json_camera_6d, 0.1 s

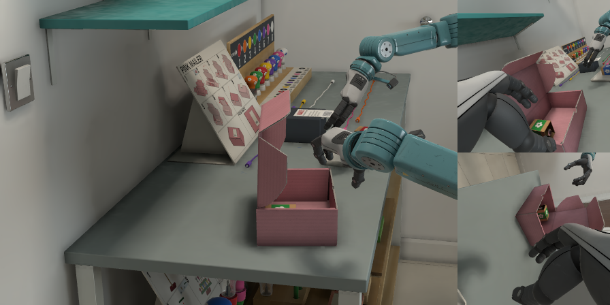R 263 -72 1911, -50 77 39, -25 30 -92, 54, tips 15 12 124, 21 81 126, 4 81 126. L 213 31 1438, 10 58 81, 61 60 -51, 63, tips 15 -8 124, 21 -86 126, 4 -86 125. Base. Camera 653, -3 -95 -30
{"right": {"position": [0.263, -0.072, 1.911], "rotation": [0.825, 0.563, -0.045, -0.255, 0.300, -0.919], "gripper": 0.054, "thumb": [0.015, 0.012, 0.124], "index": [0.021, 0.081, 0.126], "middle": [0.004, 0.081, 0.126]}, "left": {"position": [0.213, 0.031, 1.438], "rotation": [0.783, -0.546, 0.297, 0.614, 0.603, -0.509], "gripper": 0.063, "thumb": [0.015, -0.008, 0.124], "index": [0.021, -0.086, 0.126], "middle": [0.004, -0.086, 0.125]}, "base": [0.000, 0.000, 0.000]}

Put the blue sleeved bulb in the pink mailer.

{"right": {"position": [0.288, -0.087, 1.959], "rotation": [0.813, 0.575, -0.086, -0.308, 0.301, -0.903], "gripper": 0.055, "thumb": [0.015, 0.012, 0.125], "index": [0.021, 0.081, 0.126], "middle": [0.004, 0.082, 0.126]}, "left": {"position": [0.213, 0.031, 1.438], "rotation": [0.783, -0.546, 0.298, 0.614, 0.603, -0.510], "gripper": 0.063, "thumb": [0.015, -0.008, 0.124], "index": [0.021, -0.086, 0.126], "middle": [0.004, -0.087, 0.125]}, "base": [0.000, 0.000, 0.000]}
